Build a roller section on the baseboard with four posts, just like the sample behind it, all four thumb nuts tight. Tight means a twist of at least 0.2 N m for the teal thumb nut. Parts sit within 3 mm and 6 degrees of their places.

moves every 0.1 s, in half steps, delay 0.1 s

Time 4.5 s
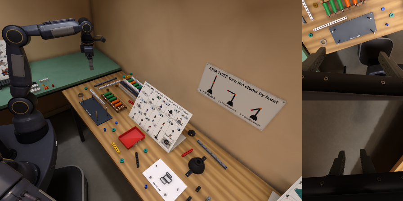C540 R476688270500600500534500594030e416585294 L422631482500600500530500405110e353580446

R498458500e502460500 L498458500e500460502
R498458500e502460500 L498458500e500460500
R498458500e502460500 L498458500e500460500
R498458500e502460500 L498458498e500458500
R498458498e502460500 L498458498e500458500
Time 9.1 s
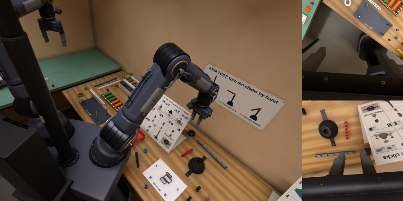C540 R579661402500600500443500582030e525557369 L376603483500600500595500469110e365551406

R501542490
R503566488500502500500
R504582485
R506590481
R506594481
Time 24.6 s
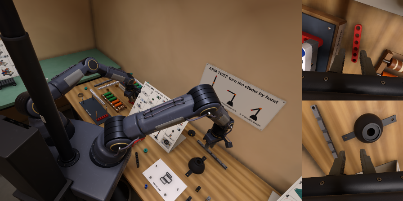C540 R609696386499600500410499457030e557586357 L486721507512598516443520420030e425621458

R597530483500482498500
R585554486500484498500
R563576489502488498500
R537586492502494498500
R516578496500496498500
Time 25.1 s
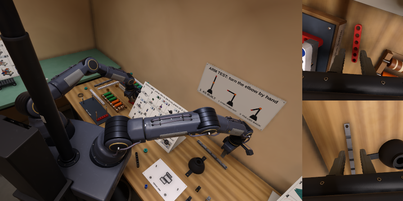C540 R633708382499600500418499443030e567614359 L486721507512598516444520420030e425621458

R504558500
R500534500
hold
hold
hold
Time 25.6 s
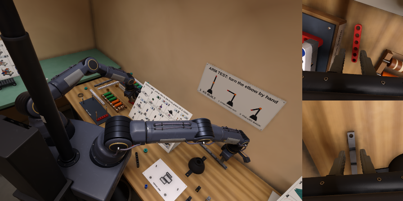C540 R636722381500600500419500442030e568628361 L486721507512598516444520420030e425621458

hold
R496498500
R494496501 L496498498
R494496501
hold
hold
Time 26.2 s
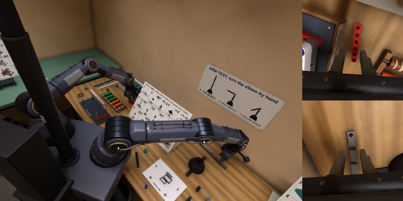C540 R635722381500600500419500442030e568627361 L486721507512598516444520420030e425621458

L496514496
L496528496500502500500
L496532498
L498524498
L498512498
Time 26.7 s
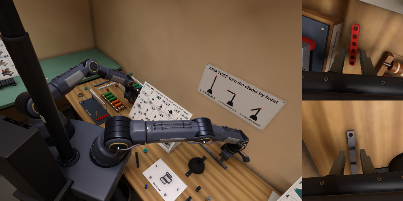C540 R635722381500600500419500442030e568627361 L485726507511598516443519420030e425625458

hold
hold
L498498498500500500470
hold
hold
hold
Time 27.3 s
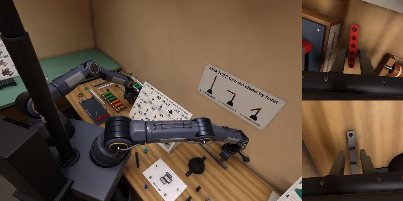C540 R635722381500600500419500442030e568627361 L485727507511598516443519420020e426626458

hold
hold
L498494498
L496476498
L494452499
L480428498502492500500
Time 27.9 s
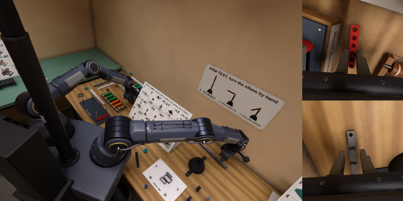C540 R635722381500600500419500442030e568627361 L485725507511598516443519420014e425624458

L463416496500484500500
L441428495500474500500
L423450493498466500500e454432499
L417472494498466500500e456448499
L417482494500466500500e463454496
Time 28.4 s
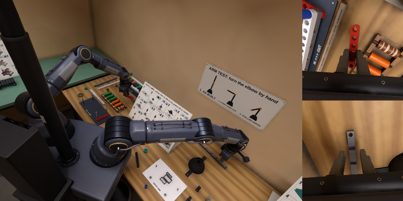C540 R635722381500600500419500442030e568627361 L473707506509598518459520411014e416603458

L413488494500462500500
L413488494500462500500
L416488492498464500500
L414488492498464502500
L414488492500464502500
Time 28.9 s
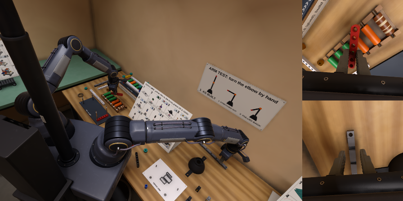C540 R635722381500600500419500442030e568627361 L450704504502598520491520402014e406591456

L417488494500464500500
L415488494500464500500
L414488492500464500500
L414488492500464500500
L414488492500464500500
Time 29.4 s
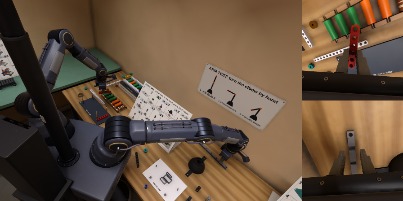C540 R635722381500600500419500442030e568627361 L427701502495598520525520405014e399582453

L416488492500464500500
L414488492500464500500
L421490493500466500500
L429490494500470500500
L447492494498476500500
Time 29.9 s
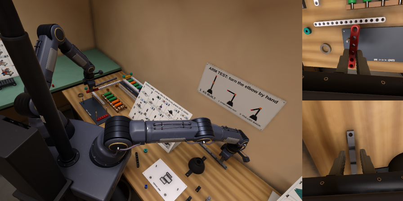C540 R635722381500600500419500442030e568627361 L405698500489598517555520419014e390577449

L465494496500484500500
L479498496
L492498497500498500500
hold
L500500500
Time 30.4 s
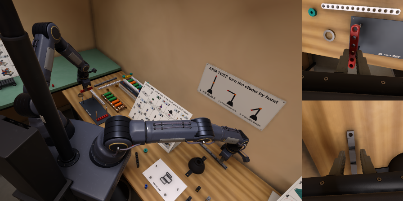C540 R635722381500600500419500442030e568628361 L396697499487598515565520427014e387575448

L500502500
L498516496
L493528495500502502500
L493534495
L496530496502500500500
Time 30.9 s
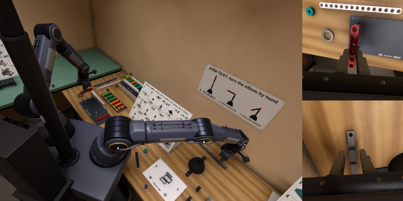C540 R635722381500600500419500442030e568628361 L396700499486598515565520427014e388577450

L496524496
L498520498
L498518498
L498514498
L498508498
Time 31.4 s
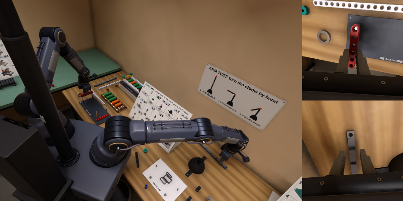C540 R635722381500600500419500442030e568628361 L396707499486598516565521427014e391581453

hold
hold
R493514509 L498522500
R488530516 L498548500
R488534516 L500564500
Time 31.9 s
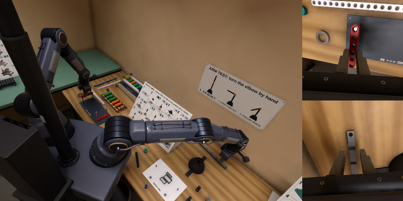C540 R635723382500600500419500442030e568628361 L396710498486598516565521427014e392584454

R491526511 L498564498
R495514505 L498550498
L500534500
R498496498 L498516500
hold
